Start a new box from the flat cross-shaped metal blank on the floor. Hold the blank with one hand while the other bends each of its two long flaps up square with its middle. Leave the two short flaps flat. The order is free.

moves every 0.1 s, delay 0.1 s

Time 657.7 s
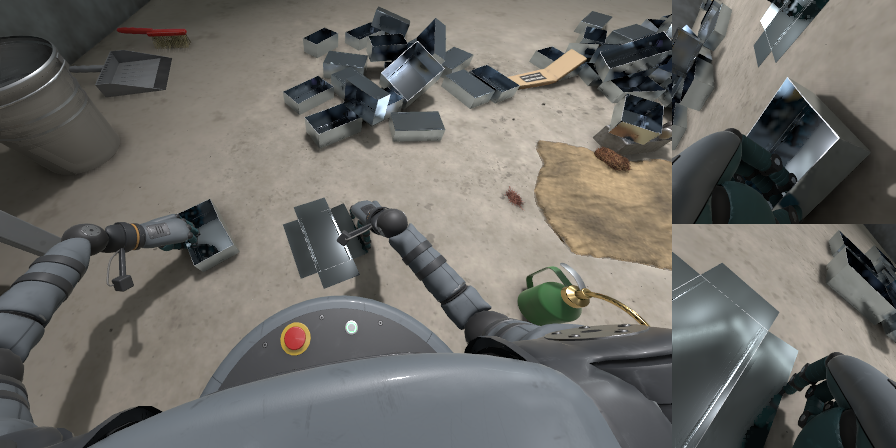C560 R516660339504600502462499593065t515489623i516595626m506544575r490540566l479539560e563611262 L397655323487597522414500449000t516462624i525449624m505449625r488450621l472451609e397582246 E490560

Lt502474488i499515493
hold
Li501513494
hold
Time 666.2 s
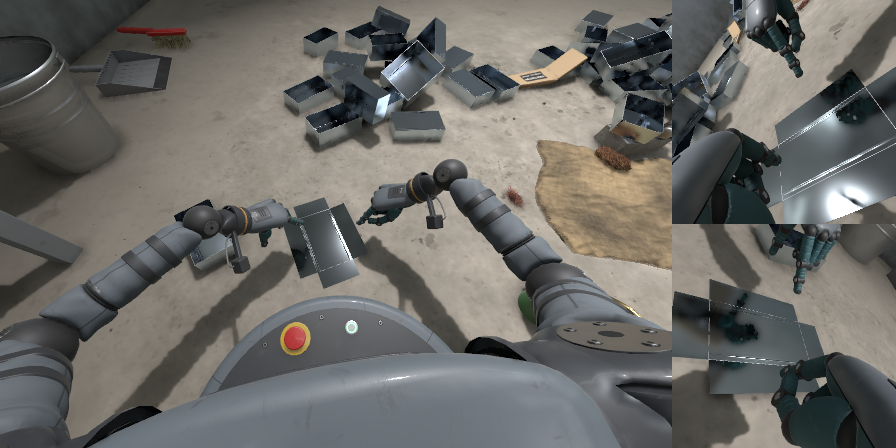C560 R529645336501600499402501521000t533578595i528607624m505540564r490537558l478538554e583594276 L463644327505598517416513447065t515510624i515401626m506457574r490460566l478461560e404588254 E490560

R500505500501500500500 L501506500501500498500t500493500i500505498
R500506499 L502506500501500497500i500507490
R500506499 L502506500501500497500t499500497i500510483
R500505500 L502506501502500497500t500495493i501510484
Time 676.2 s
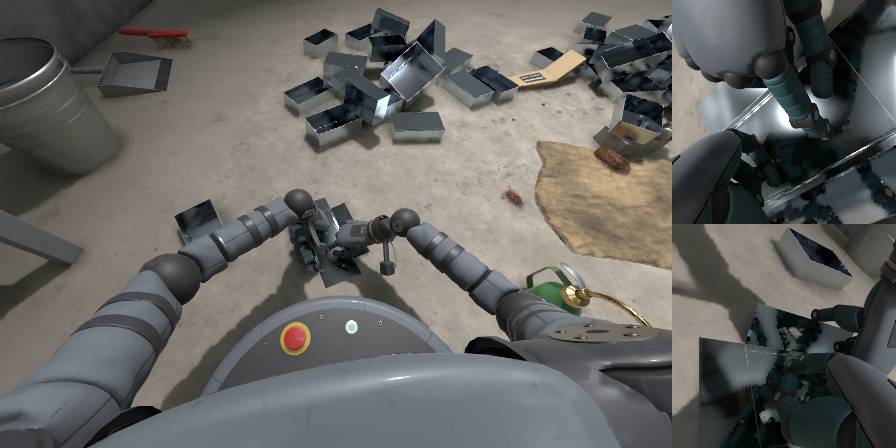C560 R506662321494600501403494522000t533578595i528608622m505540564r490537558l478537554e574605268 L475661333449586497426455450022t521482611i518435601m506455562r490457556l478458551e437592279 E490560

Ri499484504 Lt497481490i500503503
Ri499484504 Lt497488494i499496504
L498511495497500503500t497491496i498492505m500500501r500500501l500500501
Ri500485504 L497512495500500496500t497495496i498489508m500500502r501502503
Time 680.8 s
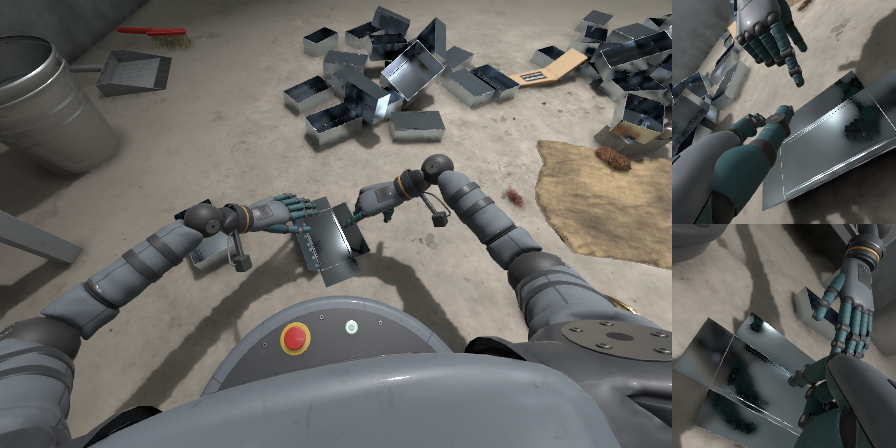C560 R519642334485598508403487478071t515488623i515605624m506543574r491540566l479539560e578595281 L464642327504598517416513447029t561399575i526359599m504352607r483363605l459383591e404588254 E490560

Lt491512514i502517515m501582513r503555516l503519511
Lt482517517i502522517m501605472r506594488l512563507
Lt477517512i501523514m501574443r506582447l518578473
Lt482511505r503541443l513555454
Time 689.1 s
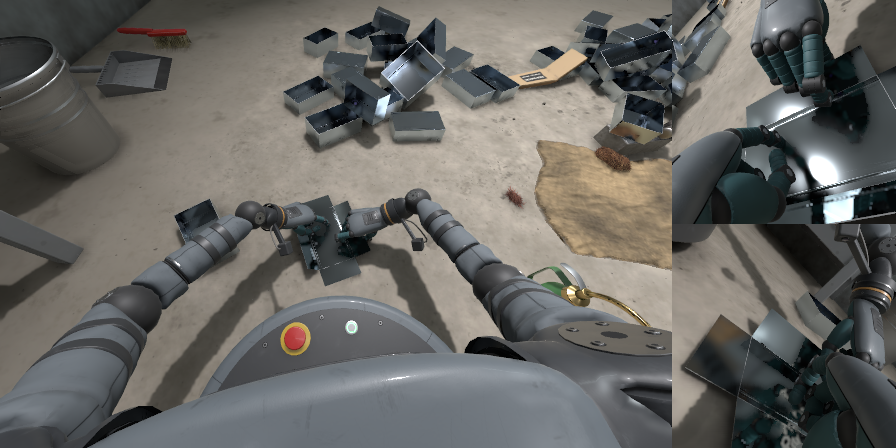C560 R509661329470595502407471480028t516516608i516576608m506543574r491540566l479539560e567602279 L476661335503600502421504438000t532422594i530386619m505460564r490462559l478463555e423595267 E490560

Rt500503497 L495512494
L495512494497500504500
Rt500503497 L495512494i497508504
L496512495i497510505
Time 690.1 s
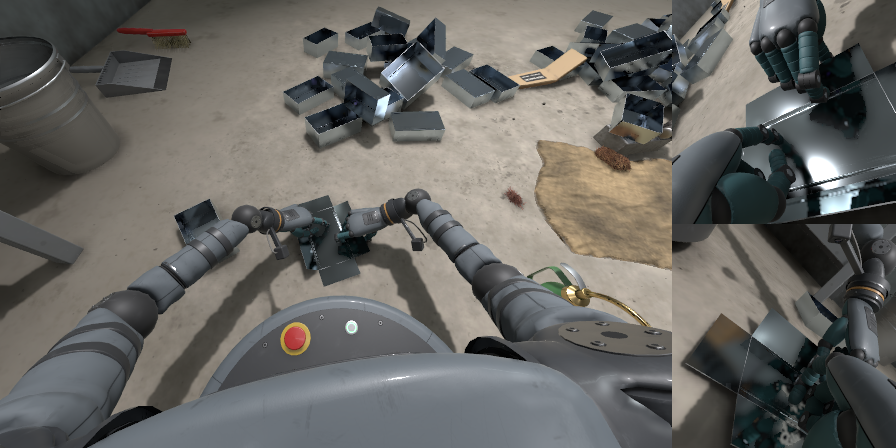C560 R509662329469595502407470480026t518518607i516576608m506543574r491540566l479539560e566602279 L475662334505600503421506438000t532422594i530382618m505460564r490463559l478463555e422596265 E490560

R497507500505500488500t498502497
R497509500505500487500t498501497 Li497519507
R498511499505500488500 L496513495i497520507
R498511499505500489500t497499498 L496514495i497523507
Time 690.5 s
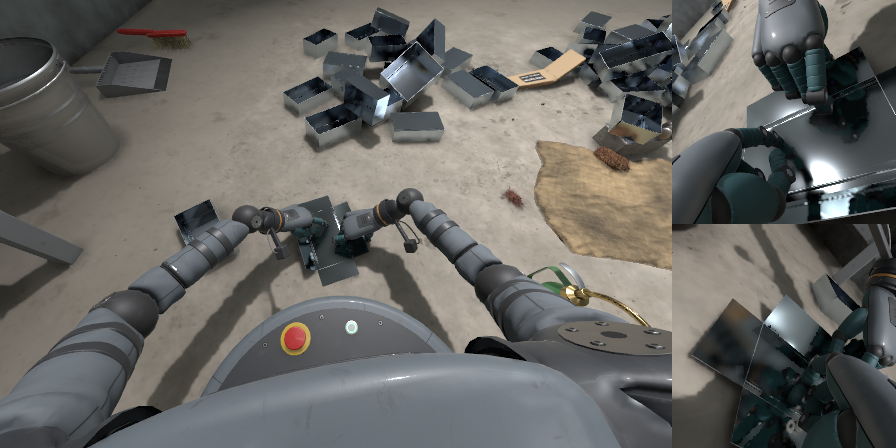C560 R509664330484598509403487479024t519520605i516576607m506543574r491540566l479539560e567602279 L476662334505600503422506438000t532422594i529385619m505460564r490463559l478463555e422596266 E490560

R499510499504500489500 Li497523506
R500509499503499489500t496501500 L494514494i497523506
R501507499503499488500t497504500i500497504m500500498r499500498l500500498
R502507499504500488500t497508499i500494504m500500497r500500497 Li497523506
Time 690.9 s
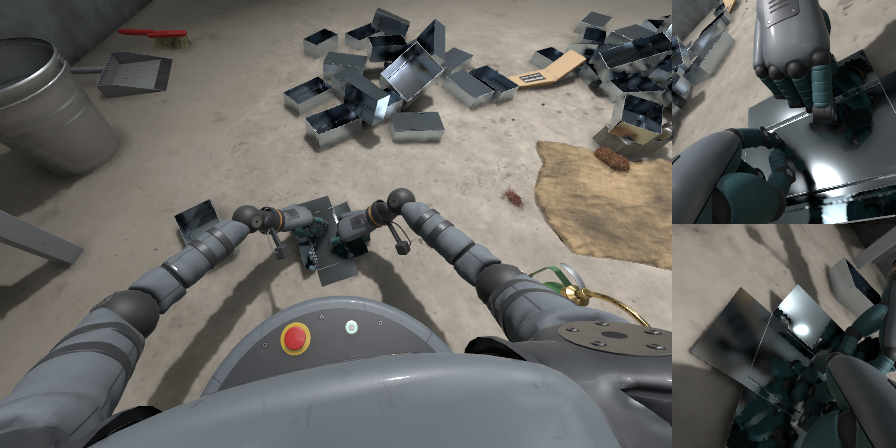C560 R508664330496599514402499479026t520518606i517576602m506543574r491540566l479539559e568602279 L476662335506600504422507438000t532422594i529388620m505460564r490463559l478463555e422596266 E490560

R503508499504500487500t497510497i501493503m500500497r500500497l501500497
R503508499504499486500t497510497i500493503m500500497r500500497 Li497524506
R503508499505499485500m500500497r500500497l501501498
R502508498505499485500i500495504m500500497r500500497l501500498 Li498524505
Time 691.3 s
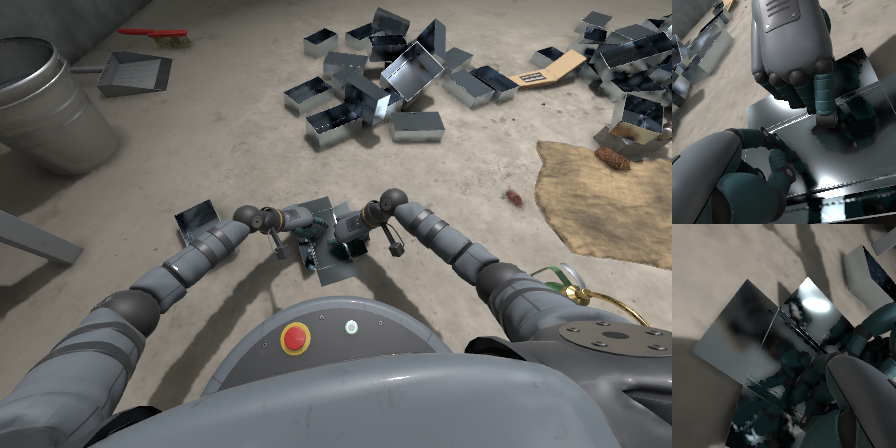C560 R508664330506598519403510479024t521518608i517572601m506543570r490540562l479539556e568602280 L476662335506600503422506438000t532422594i528389621m505460564r490463559l478463555e422596266 E490560

R502508498504499485500t497510496m500500497r500500497l500500498
R502509498504500484500t497511496i500496505m500500497l500500498
R502510497504500483500m500500497r500501497l500500498
R503510497504500482500t497510496i500497505m500500497l500501498 L494514493
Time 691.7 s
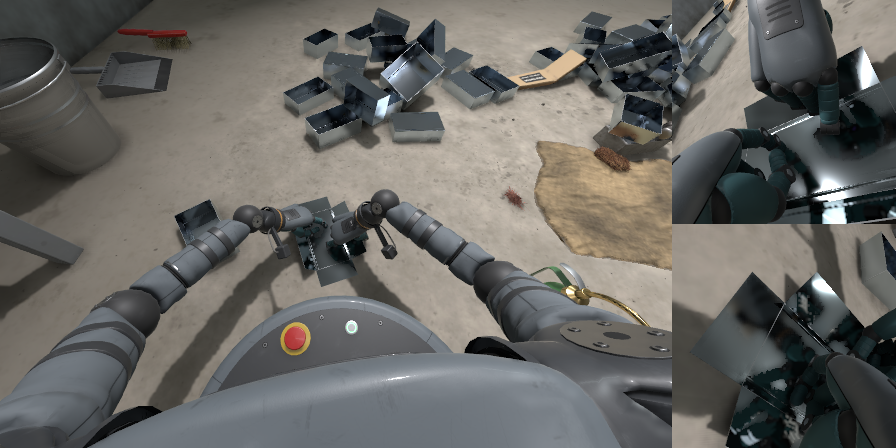C560 R508664331516596524404521480024t520518608i518571601m506543566r490540559l479540554e567602281 L476662335505600504422506438000t532422594i528391621m505460564r490463559l478463555e422596266 E490560

R503511497504500481500i500497504m500501498 L494515493
R503511496505500480500t497513494i500494503r499501499l500501499 Li499521505
R502512496505500480500m500501499l500501499
R503512496504501480500r499502499
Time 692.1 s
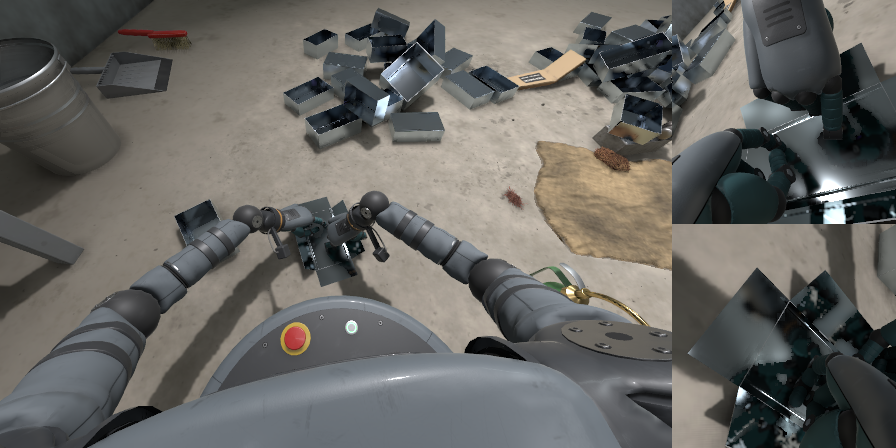C560 R507663331526592530407532481023t521518609i518569602m506544563r490541557l478541552e565602282 L476662335506600504422507438000t532422594i528391622m505460564r490463559l478463555e422596266 E490560

R504512496504501480500t497513495i500497504l500501499
R504512496504501479500t497512495i500499504
R504512496504501480500t496510495i499501505 Li499520505
R505512496502501483500t496508495i499504505
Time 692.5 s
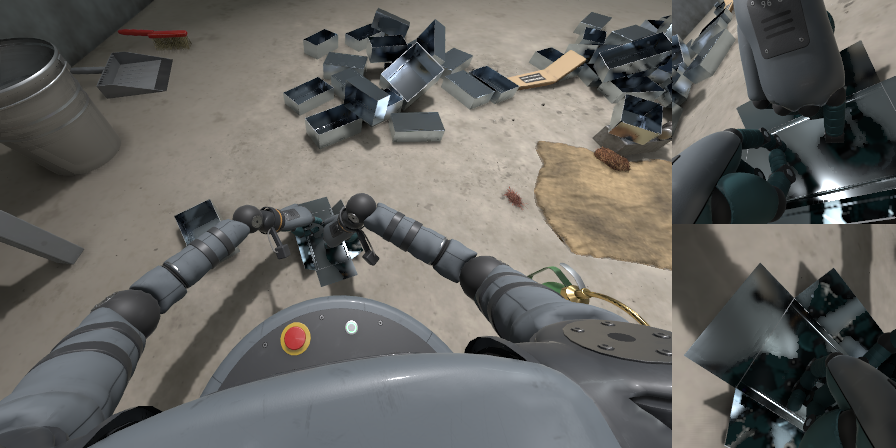C560 R507661331537586534412544484021t521518610i518565601m506545563r490543556l478542551e562602283 L476662335506600504422507438000t532422594i528391622m505460564r490463559l478463555e422596266 E490560

R505513496501500486500t496507495i499505506m500500501r500500501l501499501 Li499520504
Rt496506495i499506506m500500502r500499502l501499502
Rt495505495i498507506m500499504r500499503l501499503
Rt496505496i499505504m500499504l500500501
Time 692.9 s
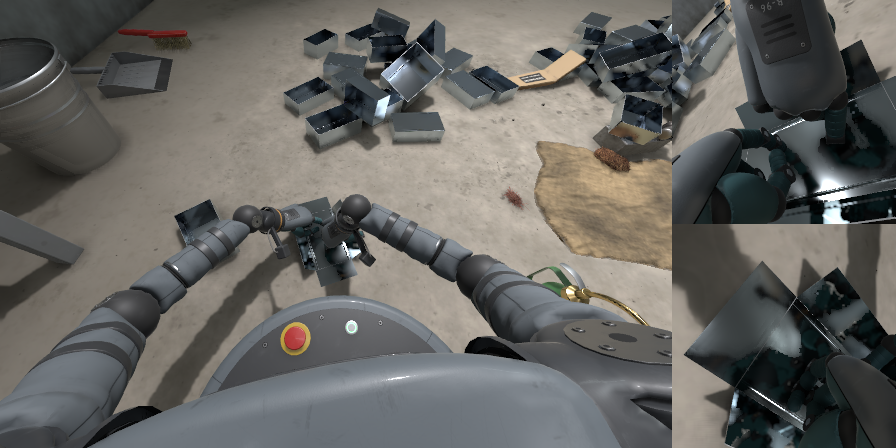C560 R507661331540585535413547484021t522518610i518564601m506545564r490542557l478541552e560602284 L476662335506600504422507438000t532422594i529391622m505460564r490463559l478463555e422596266 E490560

R505512495502501485500t496504497m500499504r500499502l500500502 L495516492
R503512495503501482500m500500505r500498504 Li499519504
R503511494503501481500m500500503r501497504l501497504
R504511494503501482500t495505496i498506506m500500502r500500506l501498504
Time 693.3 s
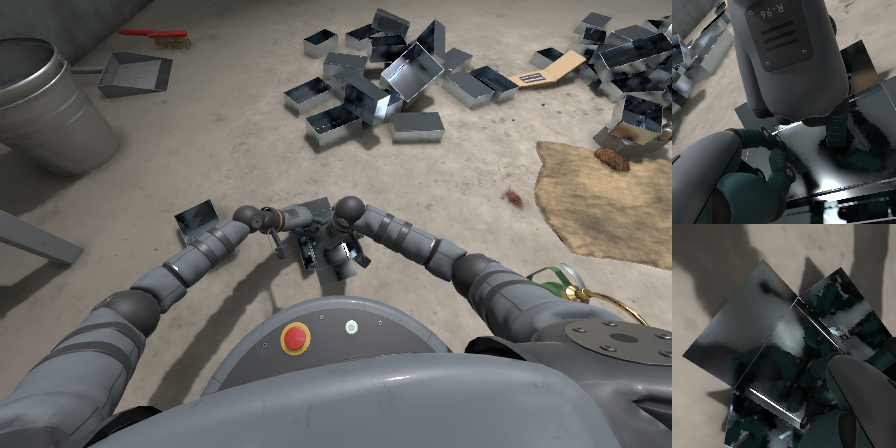C560 R506661331545581537416553486020t522518611i519563600m506543570r490540561l478541555e558602284 L476662335506600504422507438000t532422594i529391621m505460564r490463559l478463555e422596266 E490560

R505512495502501484500t494506495i498508507m500500502r500501504 Li499519505
Rt494507494i498510509r500500502l500500502
R506512495t493508493i497512510m500500502r500500501 Li499519505
Rt492508492i497514510m500500502l500500501
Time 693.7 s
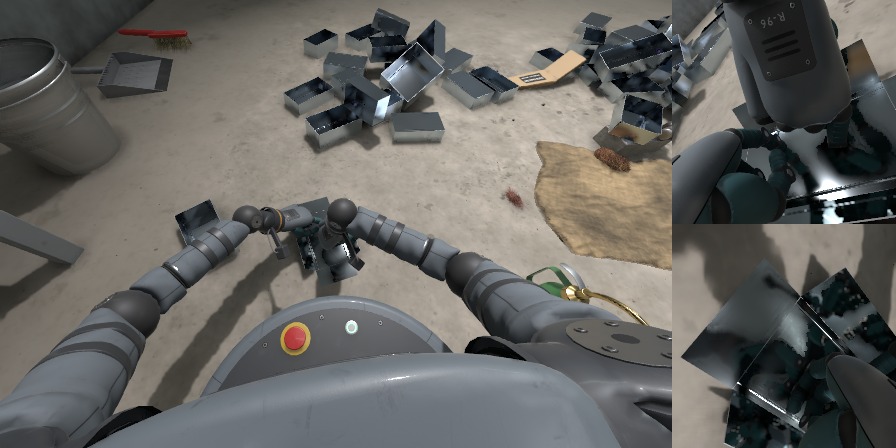C560 R506660331550578539419558487019t522518611i519562600m506543572r490540566l479539558e556603285 L476662335506600504422507438000t532422594i529391621m505460564r490463559l478463555e422596266 E490560

Rt492508491i497516510
Rt491509490i496518510 Li499519505
R506512496t491509490i497520510
Ri496521509 Li499518504
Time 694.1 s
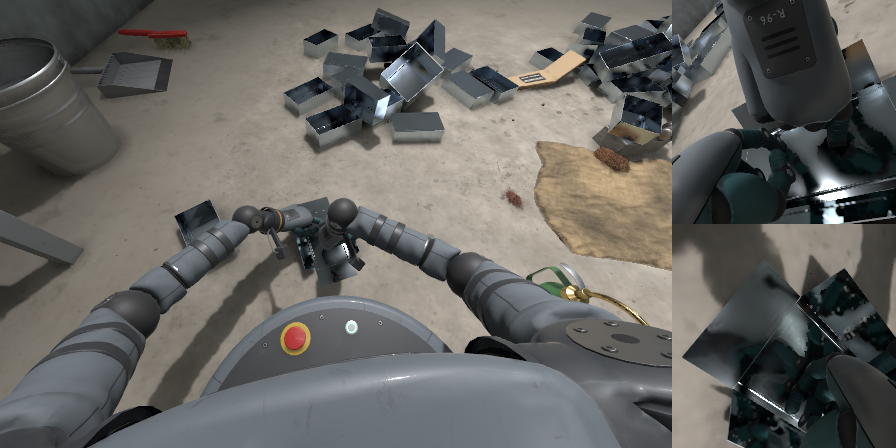C560 R506660330549578539419557488018t520520610i518563605m506543574r490540566l479539559e556603285 L476662335506600504422507438000t532422594i529391622m505460564r490463559l478463555e422596266 E490560

R505512496t491508490i497521508
Rt492509489i497519508
R503512495501500486500t492509489i497519507
R502512495503500483500t493508492i498511505
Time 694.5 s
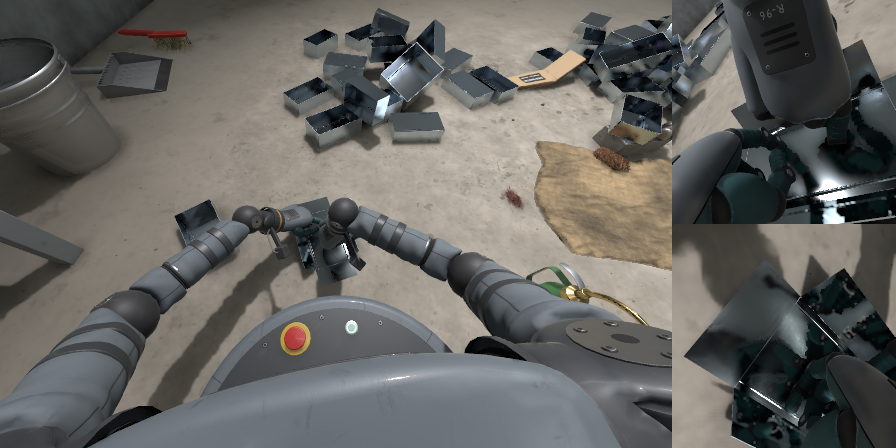C560 R506659330550578539419558488017t520522609i517565607m506543574r490540566l479539559e557602285 L476662335506600504422507438000t532422594i529391621m505460564r490463559l478463555e422596266 E490560

R501512494503500481500t495507493i499509504
R501511494503501480500t496506494i499505503
R501511494503501481500t497508494i500501501r500500499
R501511494503500482500t498512493i500500501m500500497r500500497l501501498
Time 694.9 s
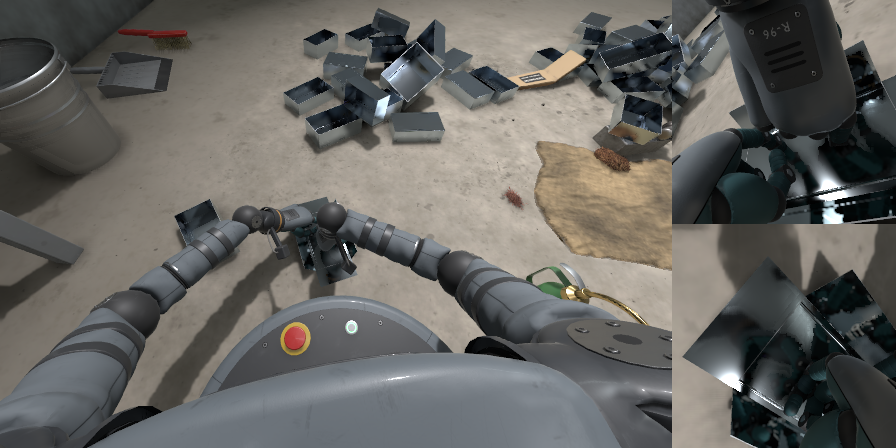C560 R506659330558570542426567491014t520522610i519560604m506543574r490540566l479539559e553603286 L476662335506600504422507438000t532422594i529391621m505460564r490463559l478463555e422596266 E490560

R500510494t498513493i500502502 Li498517504
R502510494501500488500t497512493i499504503m500500497r500500497l501501497
Rt497510494i499505503m500500497r500500497
Rt497508494i499506503m500500497r500500497l500500498
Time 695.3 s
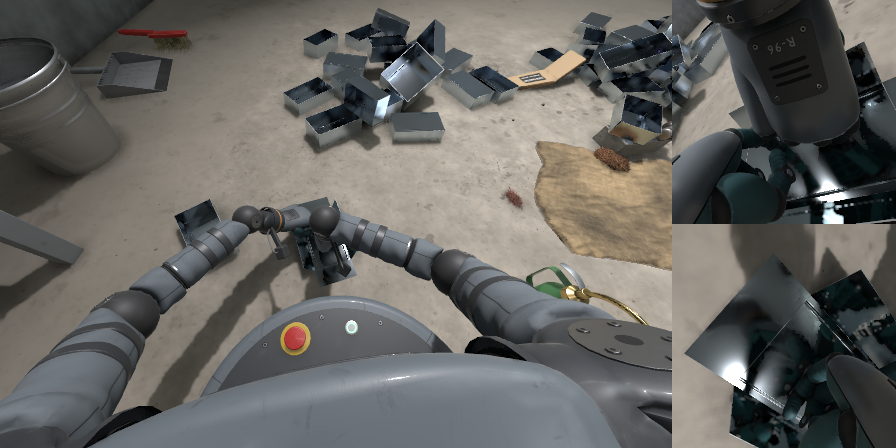C560 R506659330562566543430571492012t521524611i519558604m506543570r490540563l479540557e550603286 L476662335506600504422507438000t532422594i529391621m505460564r490463559l478463555e422596266 E490560

Rt496507494l500500498
R502508497500500497500t496506495i499507503m499500500r500500499l500500499
R502505500499500505500t496506496m500500502r500500502l500500502 Li499516505
R502504501497500509500t496499496i498512503m500499504r500500504
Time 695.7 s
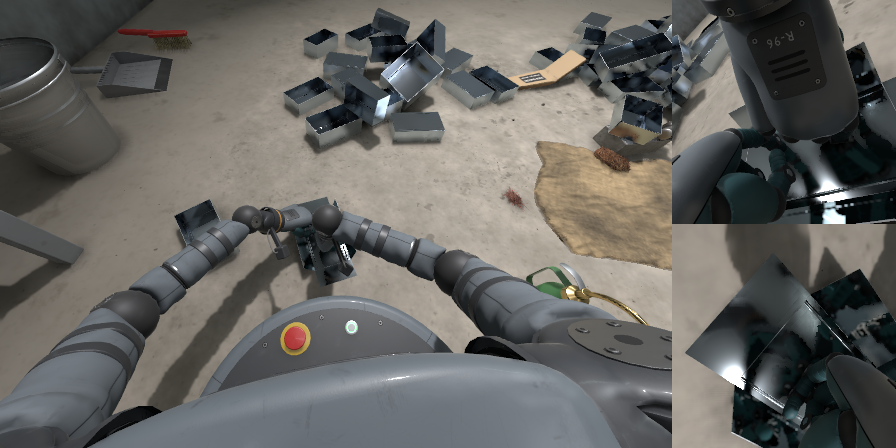C560 R506659330559569542427568491011t520525610i519559605m506543568r490540561l479540555e551603286 L476662335506600504422507438000t532422594i529391621m505460564r490463559l478463555e422596266 E490560

R502504501495500512500t496492497i497518503 L495515493
R503504500495501513500t497490498i497521502m500500502r500501503l500500502 L497513494i499516504
R505505500495501512500t497492499i497519502m500501503r500500502 L498510496i499515504
R505504500495500512500t500498499i498515501l500500502 L499506497
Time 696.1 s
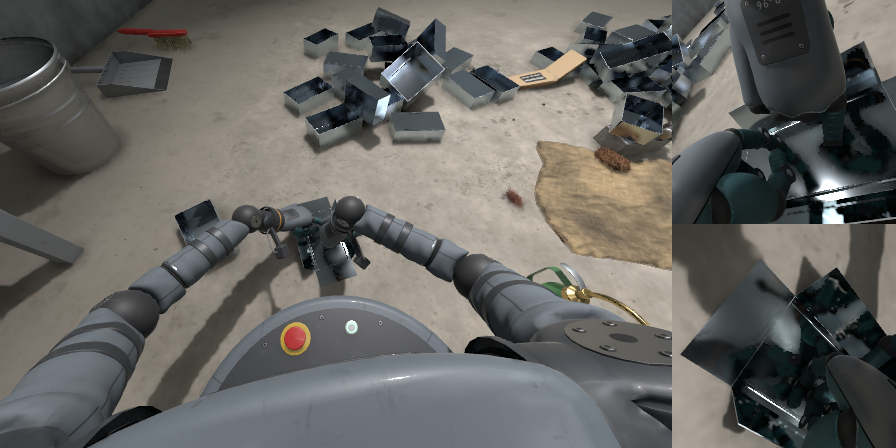C560 R506659330542583537414550487025t516518607i517573607m506542572r490540565l479540558e559602284 L476662335506600504422507438000t532422594i529391622m505460564r490463559l478463555e422596266 E490560

R504501499496500511500i499511501 L500503498
R504495499497500508500t501501500l500499501 L501499500
R503488500498500506500i500500501 L501496500i499513503
R503482501499500506500i501493500 L500492500i498511502
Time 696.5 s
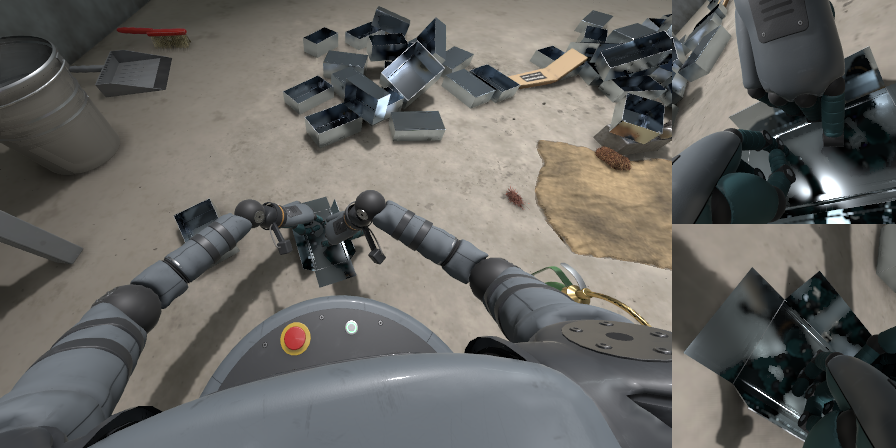C560 R507658330529591531407535485032t516517607i515586608m506543574r490540566l478539559e565601281 L477660335503600501422503438000t532422594i528399624m505460564r490463559l478463555e423595267 E490560

R504479501498500506500i501492500 L500488500i499506501
R508478503498500504500i501494500 L500481500501500499500i500494499
R515478507497501501500i500497500 L498476498502500498500i501488497
R524480511495501499500 L494474495501500498500i501489497
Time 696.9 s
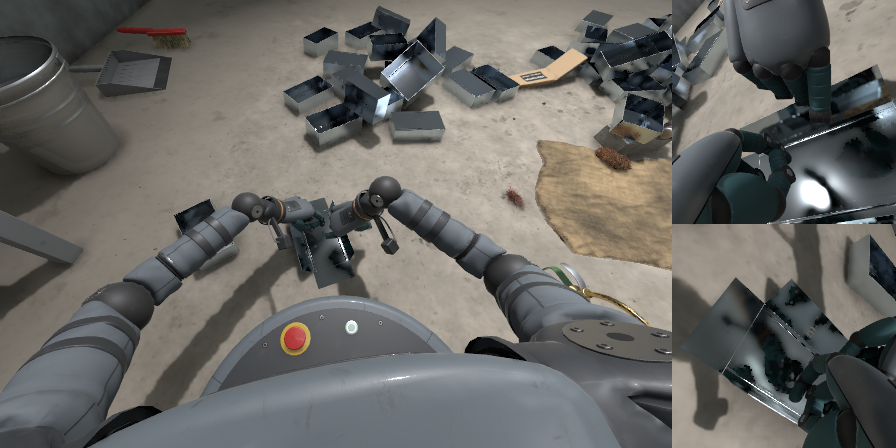C560 R510649331522593529405527484028t516517607i516577608m506543574r490540566l478539560e570599282 L476654335502600501421502438000t532422594i527402625m505460564r490463559l478463555e421593268 E490560

R532484515493502499500 L489476492501501499500i501491497
R536487518491502498500 L480482485499503503500i501494498
R537487518491502498500 L472488478496505508500
R533488517492502498500 L468491476495506510500
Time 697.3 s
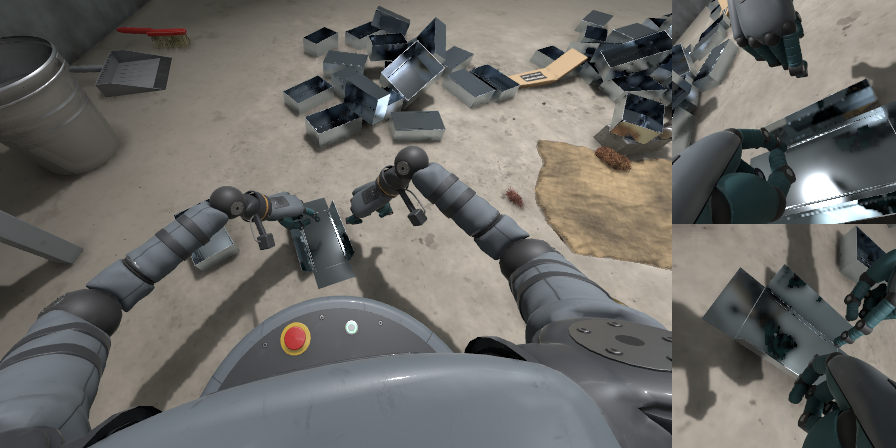C560 R524642337524595517405527483028t516517607i516577608m506543574r490540566l478539560e575593286 L469644330500600501420500441000t532422594i529391622m505460564r490463559l478463555e413590264 E490560

R527491514493502498500 L467493475495507510500
R516495508 L467493474495507510500
L468493475495506510500
L471494478495505509500
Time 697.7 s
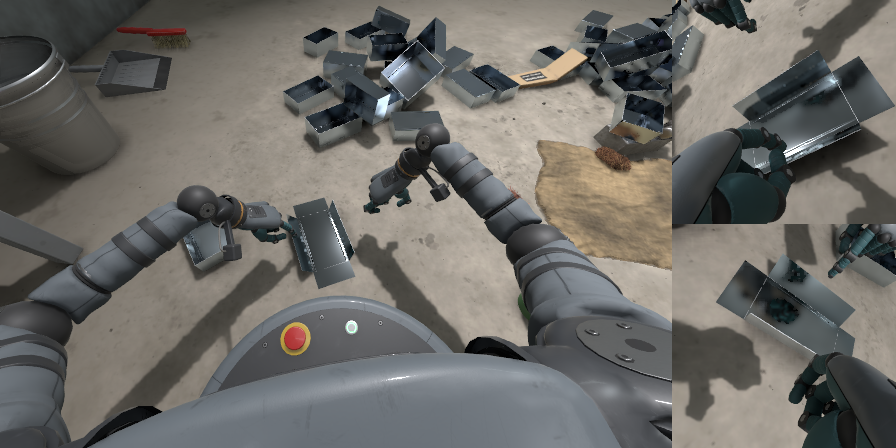C560 R534638342526596509405527483028t516517607i516577608m506543574r490540566l478539560e576588290 L454640318484599495415483450000t532422594i529390621m505460564r490463559l478463555e403583258 E490560

L475495482496505508500
L485497489497503505500
hold
hold
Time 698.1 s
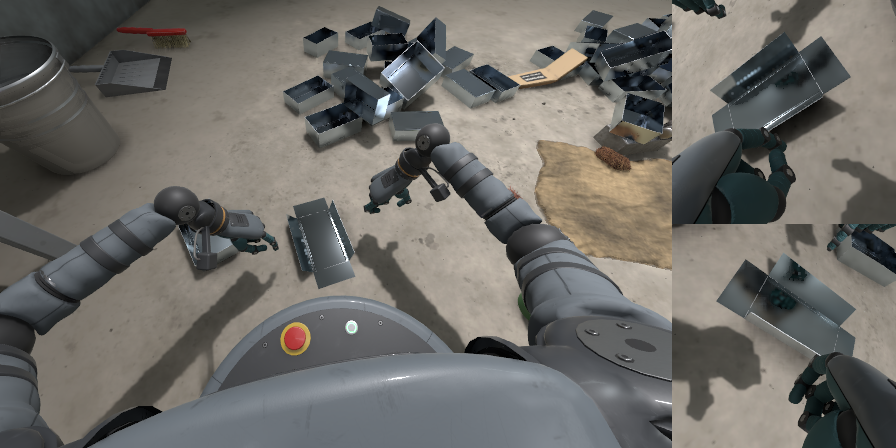C560 R534638342526596509405528483028t516517607i516577608m506543574r490540566l478539560e576588290 L445639311474596491415473456000t532422594i529390621m505460564r490463559l478463555e398579254 E490560

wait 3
Lt501507509i499497499m500500504r500500501
Lt500535528i497490495m500494525r500500514l500500502
Lt492579529i494488492m499465547r498483543l500499527
Lt485594509i493486490m498421541r495439553l496468550
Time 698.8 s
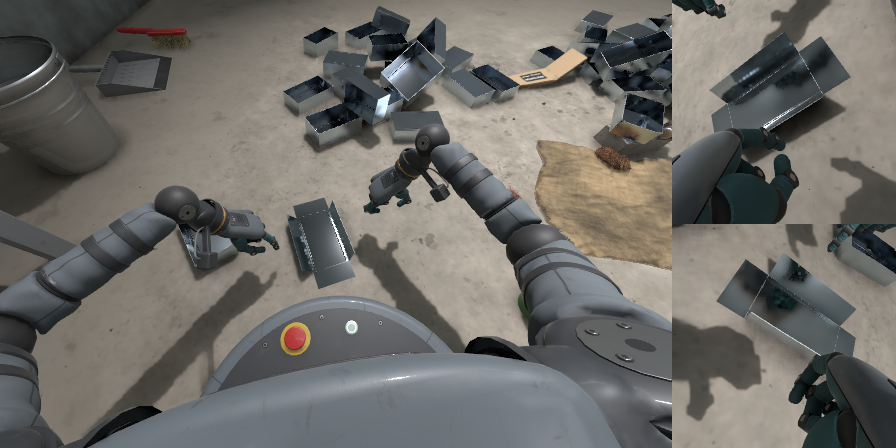C560 R534638342527596509405528483028t516517607i516577608m506543574r490540566l478539560e576588290 L445639311474596490415473455000t533426600i528388621m505460567r490463560l478463555e398579255 E490560

Lt487574490i495489491m499422519r497411530l491424534
Lt491543481i498493493r500430504l490419504
Lt496519487m500482494l495446480
Lm500491495r501487493l500480483
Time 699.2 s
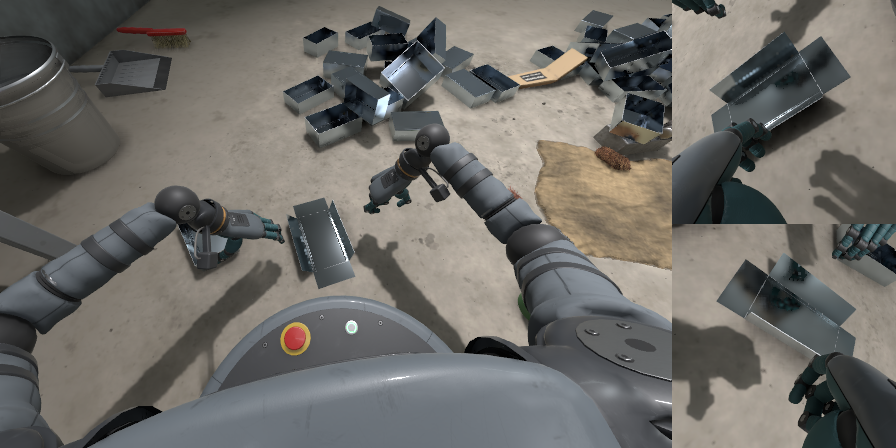C560 R534638342527596509405528483028t516517607i516577608m506543574r490540566l478539560e576588290 L445639311474596490415473455096t518529614i521372609m504379613r487382612l470396601e398579255 E490560

Ll501493492
Lt500501499r500495497l501497496
hold
Rt500498502i500504502m500501502 Lt497500498
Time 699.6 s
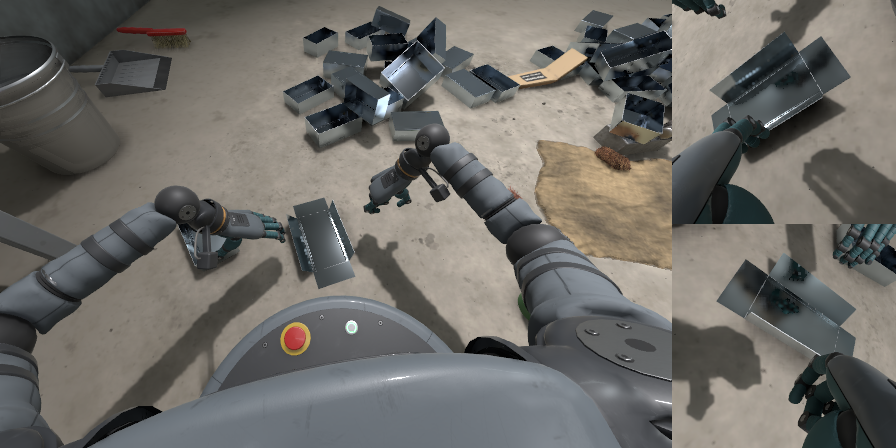C560 R534638342527596509405528483028t516517607i516577608m506543574r490540566l478539560e576588290 L445639312474596491415473455096t516536608i521371607m504370608r488370605l470376585e398579255 E490560

Rt501487510i500517506m499507517r499500506l501500502 Lt499500499
Rt501472512i502533505m497534537r497514534l500502521 Lt499500499
Rt500459503i504540499m497564535r494552548l496528543
Rt497460491i505534493m499575515r495585530l491570533
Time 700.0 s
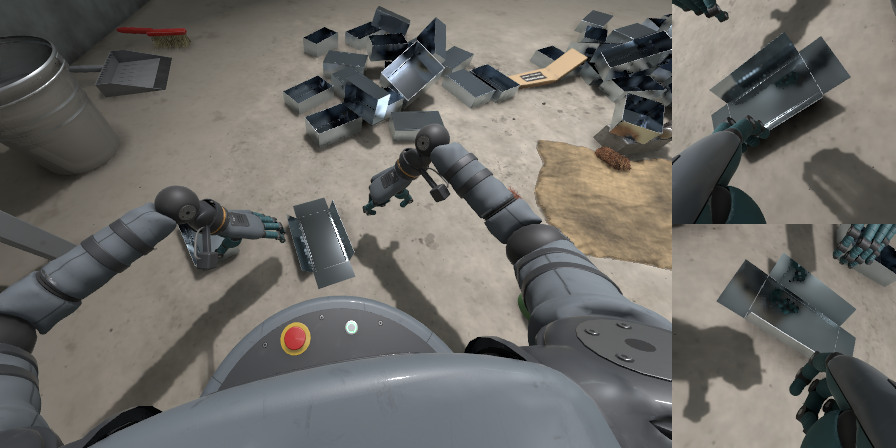C560 R534638342527596509405528483054t517504617i516595614m505552595r490540578l479538566e576588290 L445639311474596491415473455096t515536606i521371607m504370608r488369605l470376585e398579255 E490560

Rt498475488m501550498r500570506l489580503
Rt499489491i502508496m501522494l495553484
Rt500497496m500509496r502514493l500519486
Rm500506497r501508495l501507492
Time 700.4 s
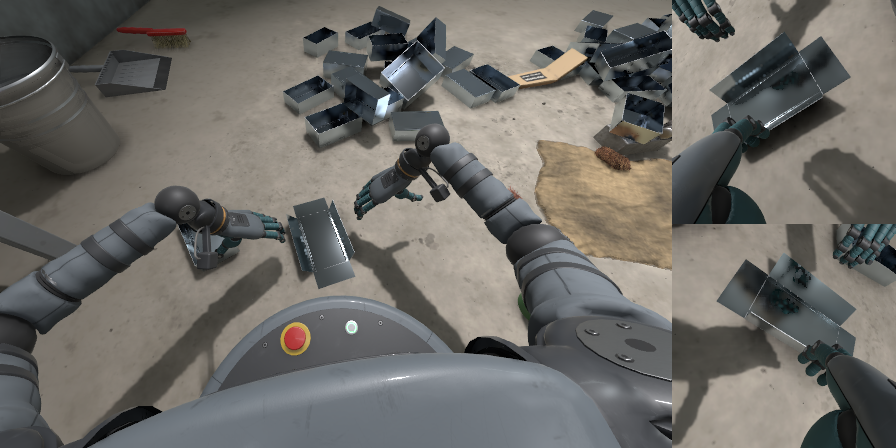C560 R534638342527596509405528483096t515465608i521629607m504625611r487623609l468618592e576588290 L445639311474596491415473455096t515536606i521371607m504370608r488369605l470376585e398579255 E490560

R497505499l500505494 L500506499
R494514498500499500500 L501515498
R491521496 L502522497
R489524496499499500500 L502525497
